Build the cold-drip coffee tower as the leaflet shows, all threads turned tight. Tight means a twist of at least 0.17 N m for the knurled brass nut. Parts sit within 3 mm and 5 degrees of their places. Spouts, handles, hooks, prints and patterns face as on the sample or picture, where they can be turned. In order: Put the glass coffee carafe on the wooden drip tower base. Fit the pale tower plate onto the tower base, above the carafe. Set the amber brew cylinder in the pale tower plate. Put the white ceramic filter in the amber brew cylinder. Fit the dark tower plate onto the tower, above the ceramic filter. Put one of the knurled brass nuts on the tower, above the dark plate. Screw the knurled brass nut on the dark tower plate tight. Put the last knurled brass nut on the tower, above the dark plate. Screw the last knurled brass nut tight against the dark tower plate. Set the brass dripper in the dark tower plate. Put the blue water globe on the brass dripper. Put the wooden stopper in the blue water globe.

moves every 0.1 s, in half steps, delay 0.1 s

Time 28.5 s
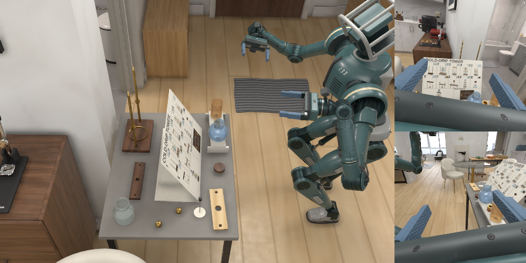C548 R578794642493507401403478506110e645831701 L584749513402507518519508598110e661810475

hold
R500496500 L500496500
R500486500e500486500 L500486500e500486500
R500472500e500472500 L500474500e500474500
R500460500e500460500 L500460500e500462500
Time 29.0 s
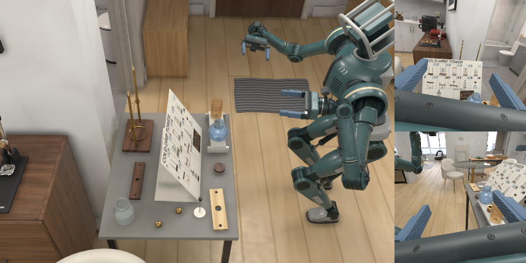C548 R578792642493507401403478505110e645830701 L584746513402507518519508598110e661809475

R500452500e499456501 L500452500e500450497
R500448500e496454502 L500448500e500446494
R500452500e497456500 L500452500e500452497
R500458500e500458500 L500458500e500458500
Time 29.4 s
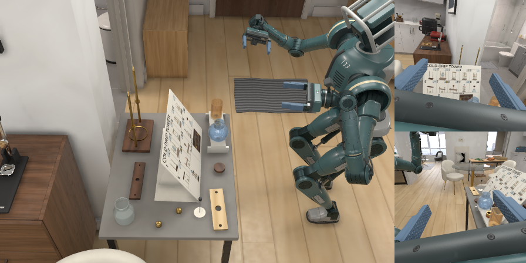C548 R578781642493507401403478506110e644821701 L584736513402507518519508598110e661799474

R500460500e501458499 L500458500e500458500
R500460500e501458501 L500458500e500460500
R500458500e500458500 L500458500e500458500
R500458500e500458500 L500460500e500458500
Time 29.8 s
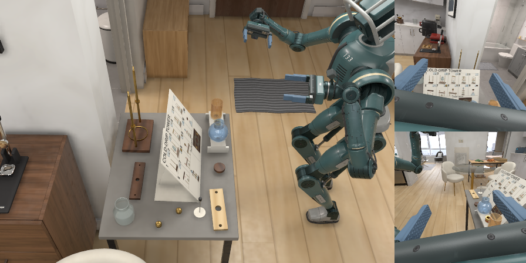C548 R578772642493507401403478505110e644812701 L584727513402507518519508598110e661790474

R500460500e500460500 L500460500e500460500
R500462500e500460500 L500462500e499462501
R500462500e501460499 L500462500e499462501
R500460500e501460499 L500460500e500460500
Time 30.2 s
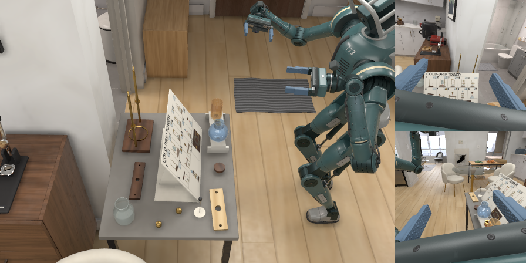C548 R578764642493507401403478505110e644803701 L584719513402507518519508598110e661781474

R500460500e500460500 L500460500e500460500
R500466500e503462500 L500466500e500468503
R500478500e506470500 L500478500e499482507
hold
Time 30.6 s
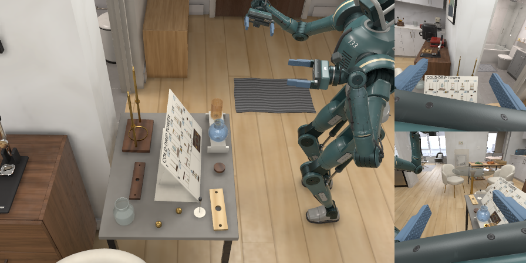C548 R578756642493507401403478505110e644795701 L584711513402507518519508598110e661773475

hold
hold
hold
hold
hold
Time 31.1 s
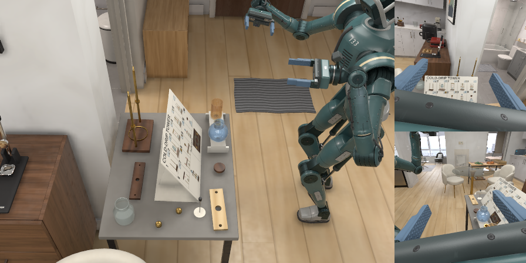C548 R578756642493507401403478506110e645793701 L584711513402507518519508598110e661773475

B504503498
B509508494
B515513491
B521518488
B526522485
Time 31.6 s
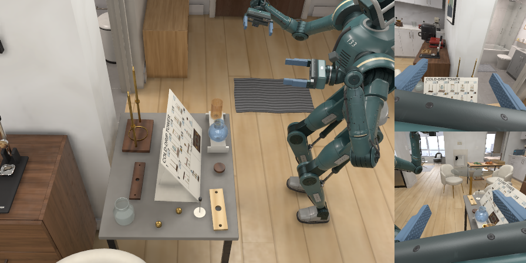C548 R575756641491507401403478507110e643793699 L579711512402507520520508598110e656773473

B531525481
B535529479
B539532477
B541534475
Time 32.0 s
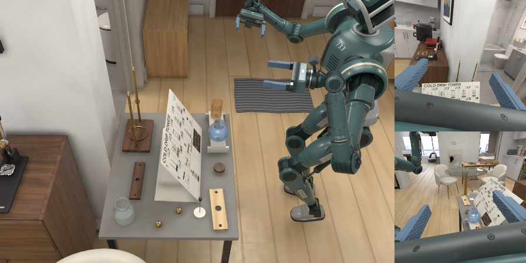C548 R564756638486507401403478512110e635793692 L562711509403507525525508596110e636773466

B544535474
B545537473
B546537473
B545537473
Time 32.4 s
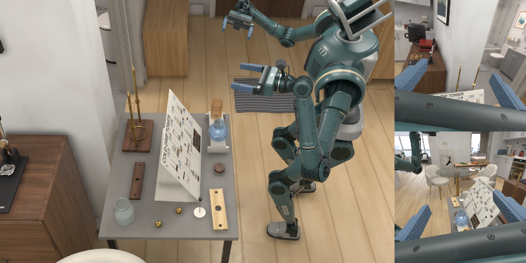C548 R548756634479507403404478519110e623793683 L536711506405507532532508594110e606773457

B544536474
B542535475
B541533476
B537530478
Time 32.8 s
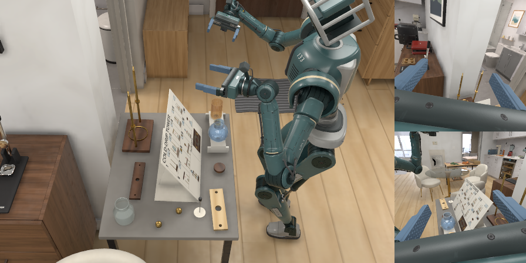C548 R531756631471507405406478527110e609793674 L509711504408507539540508591110e576773450

B533527480
B528524483
B523520486
B518515489
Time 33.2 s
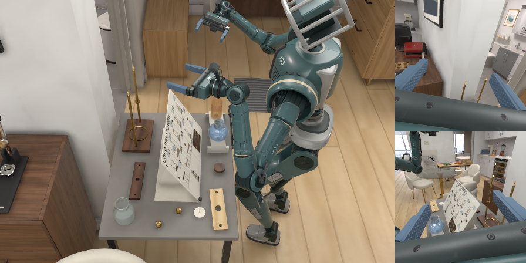C548 R518756630466507406408478532110e599793668 L488711505411507545545508589110e552773447

B513510492
B507505496
hold
hold
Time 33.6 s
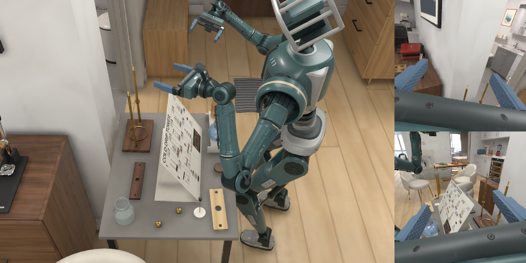C548 R513756630463507407409478534110e594793666 L479711506412507547547508588110e542773446

hold
hold
hold
L496510496500500497468
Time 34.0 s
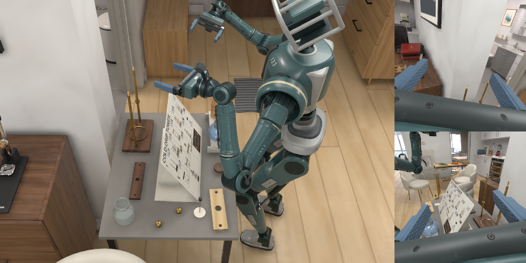C548 R513756630463507407409478534110e594793666 L480711506412507547547508588110e542773446

L490522490498498493500
L478540479495496485500
L469558471494494478500
L461578463494492472500
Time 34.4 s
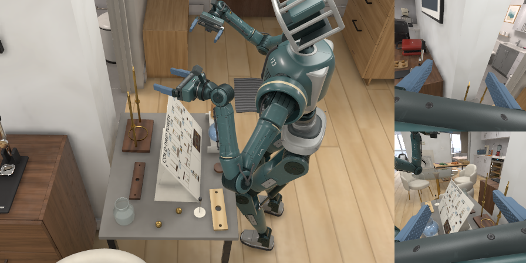C548 R513756630463507407409478534110e594793666 L478715503412513545546507588090e543774447

L455594457493490469500
L455598455493488469500
L458600454495486470500
L459600453495486470500
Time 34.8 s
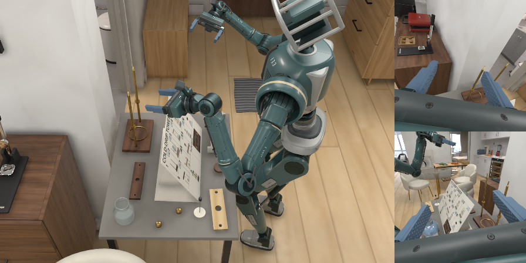C548 R513756630463507407409478534110e594793666 L469734495414533539541501591078e546779447

L462600453495486473500
L462600453495484476500
L463600454495482479500
L466600454497482480500
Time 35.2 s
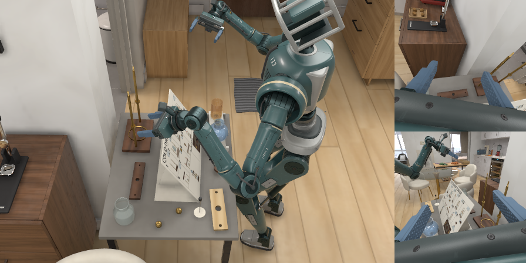C548 R513756630463507407409478534110e594793666 L460755485419551528531497595078e550783447

L468602456497484480500
L468600458495484479500
L466602460495484476500
L468604461495486476500
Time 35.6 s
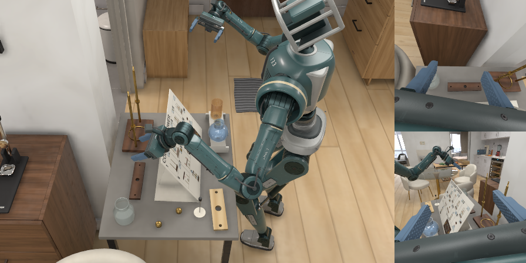C548 R513756630463507407409478534110e594793666 L453777475424563517519496598078e553786448

L469604463495488476500
L471604464495490473500e473498513
L471602467495490470500
L469606471495492468500
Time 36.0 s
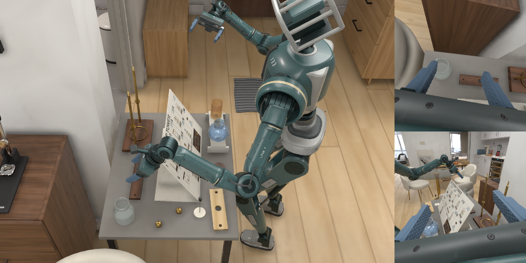C548 R513756630463507407409478534110e594793666 L447799467437577508509497600078e550785449

L471602473493492469500
L474590475494494472500
L478574479495496476500
L485552486498496484500
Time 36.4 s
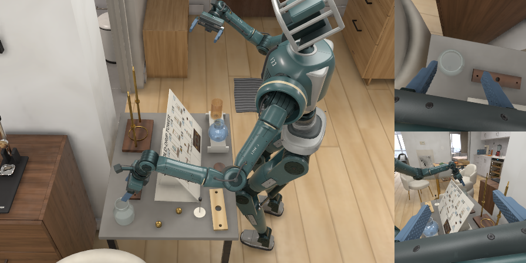C548 R513756630463507407409478534110e594793666 L441821460455589502503499600078e539784456

L491532492498498490500
L496514496
L499502499
hold
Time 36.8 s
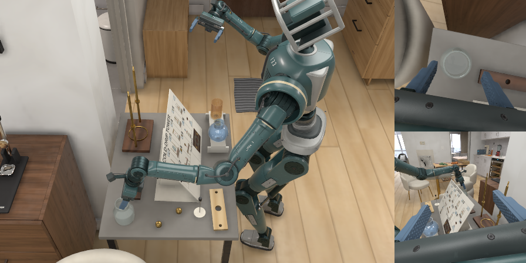C548 R513756630463507407409478534110e594793666 L439829458463593500501500600078e533783460

hold
L498510496500498500500
L497522492
L491536492500498500500
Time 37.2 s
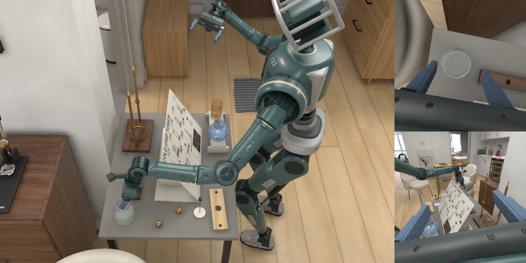C548 R513756630463507407409478534110e594793666 L439829458463593500501500600078e534783460

L486540495
L486536498
L489526500
L493514502
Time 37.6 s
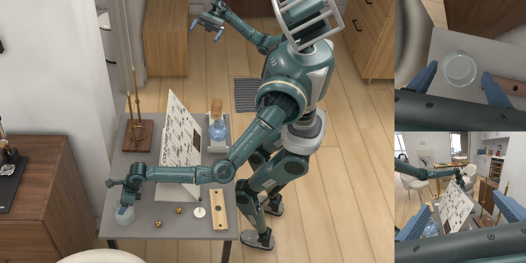C548 R513756630463507407409478534110e594793666 L437837456463593500500500600078e531784464

hold
L501500499
L501500499500500500460
L500500500500498500460
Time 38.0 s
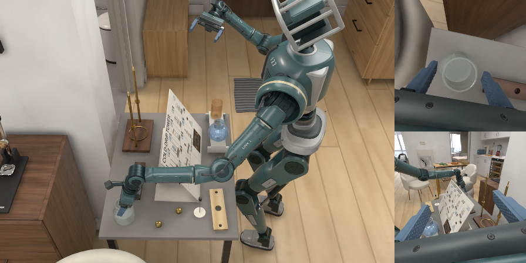C548 R513756630463507407409478534110e594793666 L436839457463593500500500600078e530784465

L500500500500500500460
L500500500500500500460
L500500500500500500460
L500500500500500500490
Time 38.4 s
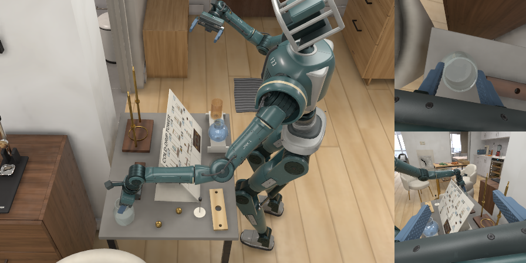C548 R513756630463507407409478534110e594793666 L436839457463593500499500600056e530784465

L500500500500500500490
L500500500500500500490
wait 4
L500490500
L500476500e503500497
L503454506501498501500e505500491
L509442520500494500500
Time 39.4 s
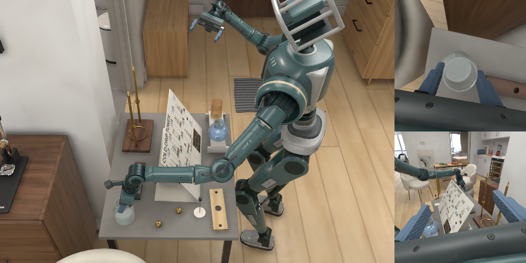C548 R513756630463507407409478534110e594793666 L436837457463593500499500600055e530784465

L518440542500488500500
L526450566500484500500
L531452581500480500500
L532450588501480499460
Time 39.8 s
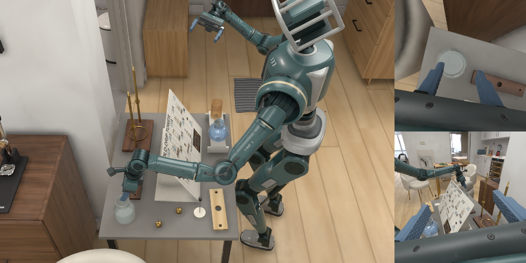C548 R513756630463507407409478534110e594793666 L439825465463593497492500600053e533785462

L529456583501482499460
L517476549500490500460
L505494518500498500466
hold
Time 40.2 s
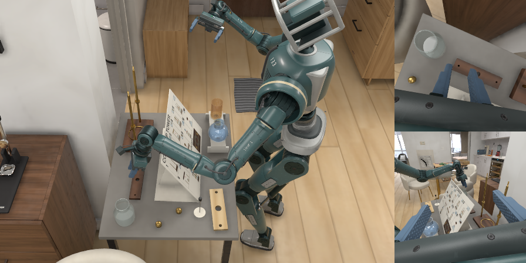C548 R513756630463507407409478534110e594793666 L445817481463593492480500598025e533787464

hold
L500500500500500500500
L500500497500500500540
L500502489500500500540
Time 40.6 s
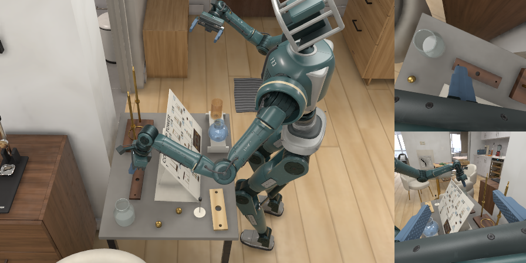C548 R513756630463507407409478534110e594793666 L444817481464593492480500598000e533787464

L499502477500500500540
L499506458500502500540
L497512436500502500540
L492522421500502500540
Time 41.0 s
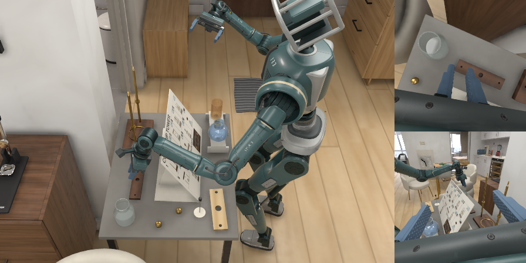C548 R513756630463507407409478534110e594793666 L444817476464593492480500598026e534786462

L489532418500502500540
L487540432500506500534
L485542452500510500500
L488534472500512500500
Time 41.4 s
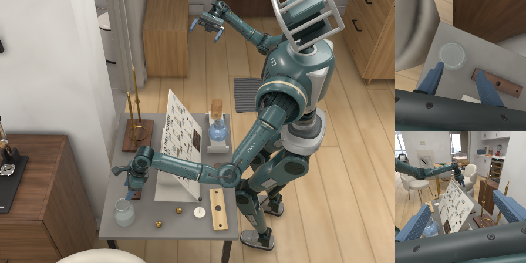C548 R513756630463507407409478534110e594793666 L442823460463593494483500599062e536784458

L491520486500508500500
L496508496
hold
hold
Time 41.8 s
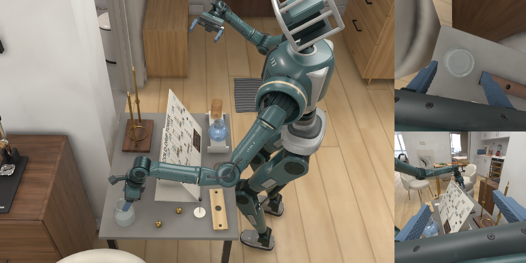C548 R513756630463507407409478534110e594793666 L441828456463593496489500599078e535783459

hold
L496512499500502500500
L491524497
L486536498
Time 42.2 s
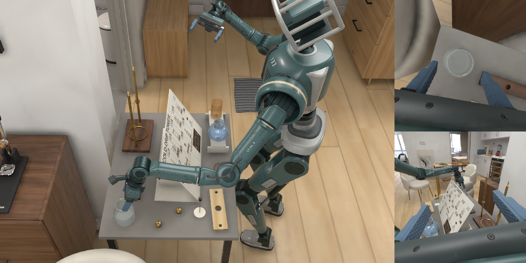C548 R513756630463507407409478534110e594793666 L440829456463593496489500599078e535783459

L483540498
L484536499
L489526500
L494514500
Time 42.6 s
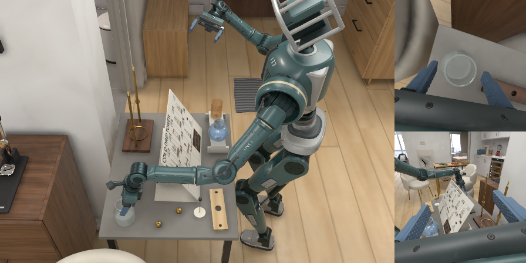C548 R513756630463507407409478534110e594793666 L437837455463593496489500599078e532784463

L497504500
hold
L500500500499500501460
L500500500499500501460
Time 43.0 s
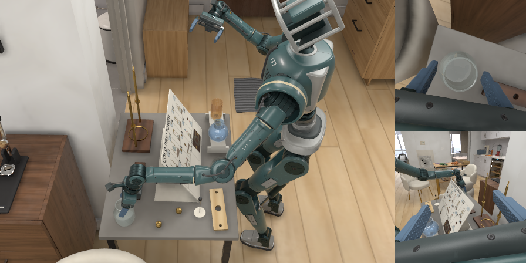C548 R513756630463507407409478534110e594793666 L437839455463593496489500599078e531784464

L500500500500500500460
L500500500500500500460
L500500500500500500460
L500500500500500500490
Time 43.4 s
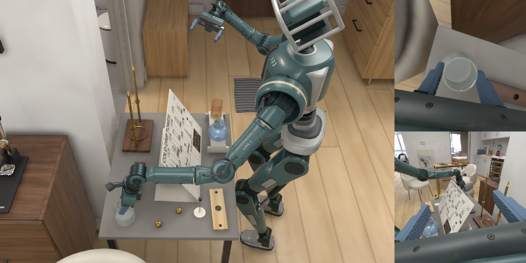C548 R513756630463507407409478534110e594793666 L437839455463593496489500599056e531785464

L500500500500500500490
L500500500500500500490
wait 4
L500490500e499504504
L500476500
L500454508500498500500
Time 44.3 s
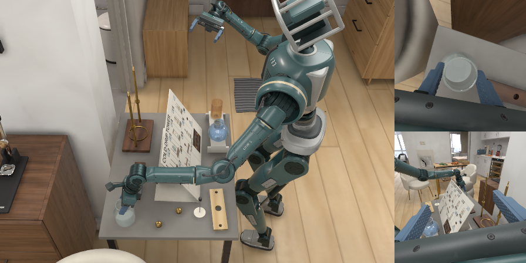C548 R513756630463507407409478534110e594793666 L437839455463593496489500599056e531785464

L505438521500496500500
L510436548500490500500
L515442572500486500500
L518444586500484500500
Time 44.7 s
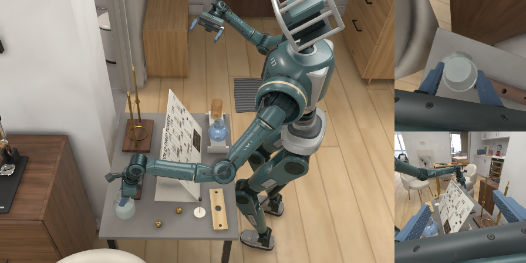C548 R513756630463507407409478534110e594793666 L437827460463593495486500599056e532784463

L520444593500484500500
L520446593501484501500
L518446594501486501500e478486515
L520450596500488500500e472470506
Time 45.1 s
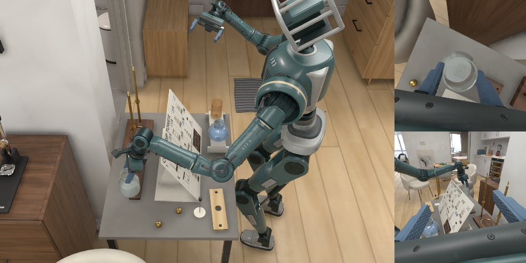C548 R513756630463507407409478534110e594793666 L441816479464593490474500597056e530785466

L521456597500492500500e468462505
L523464601500496500500e468470516
L524466603e467472526
L524472605e465472531
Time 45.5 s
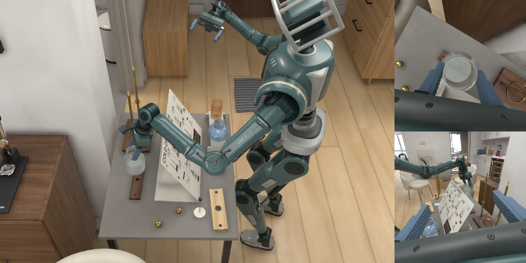C548 R513756630463507407409478534110e594793666 L445807500465593487468501595056e524779468

L524478605501504499500e466472536
L524486605500508500500e469478542
L527490608501510501500e470480546
L526496607500512500500e473490555
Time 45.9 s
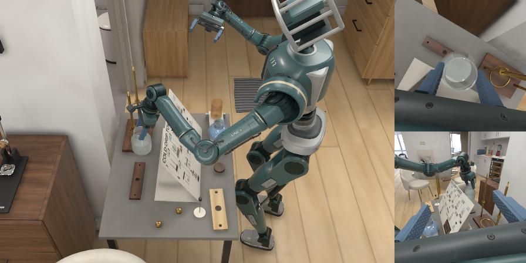C548 R513756630463507407409478534110e594793666 L450802523465593488470501595056e517773476

L521498608500512500500e473488560
L513508609500514500500e475486564
L503520605501516501500
L487538598500518500500
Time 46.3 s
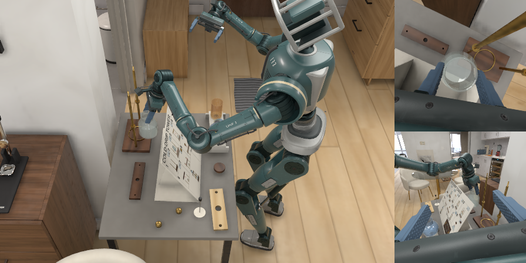C548 R513756630463507407409478534110e594793666 L454803546464593491479501598056e511770489

L473554587500518500500
L455570568500518500500
L446576545501516501500
L443574526501514501500
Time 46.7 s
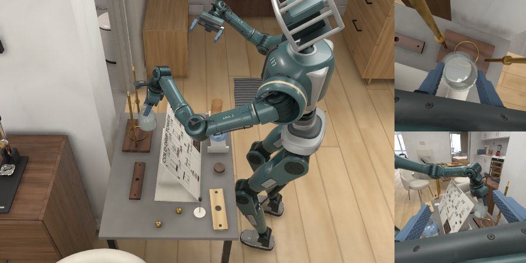C548 R513756630463507407409478534110e594793666 L449814564464593496491501600056e509772504

L448564511500510500500
L460546504500506500500
L475526501501504501500
L489512497
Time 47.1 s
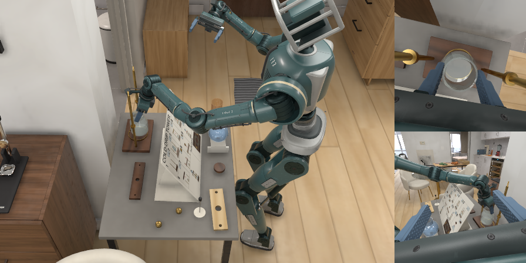C548 R513756630463507407409478534110e594793666 L439828568464593499499500600056e510773514

hold
hold
hold
L499506501
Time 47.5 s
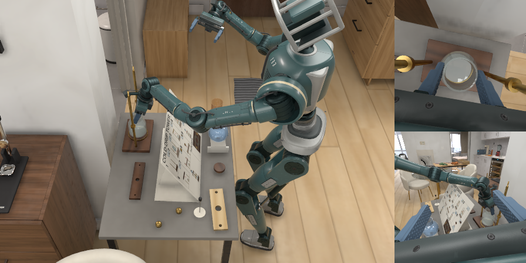C548 R513756630463507407409478534110e594793666 L437830568463593500500500600056e510773515

L497512503
L500516503
L500516500
L500516500
